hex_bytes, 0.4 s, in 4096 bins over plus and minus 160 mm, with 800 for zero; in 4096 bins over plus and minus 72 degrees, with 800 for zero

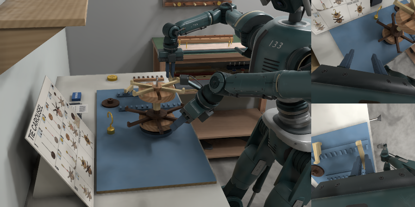R 70 643 1604, 0 100 1, 99 0 14, 11. L 77 560 1002, -52 78 35, 56 1 83, 52. Base. Camera 756, 0 44 90, 100 -1 0

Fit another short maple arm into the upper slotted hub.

46567A57A80180280FFFF80080080080080080085F800800800
